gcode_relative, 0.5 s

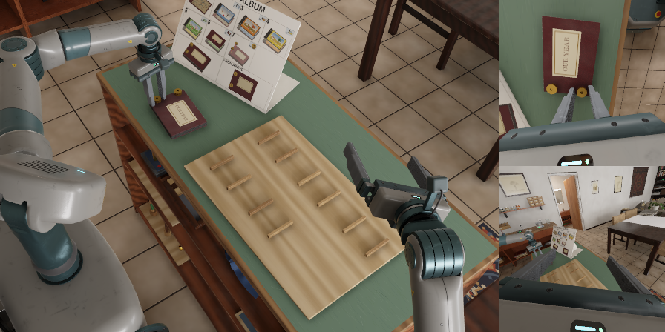R 643 -138 409, 52 80 -29, 76 -59 -28, 128. L 551 613 36, 0 0 -100, -99 -12 0, 33. Camera 43 -453 1159, 40 47 -78, 79 -62 3

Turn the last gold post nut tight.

T2 G91 G1 X-0.3 Y0.4 Z1.4 A-0.2 B0.0 C59.8 S33.3
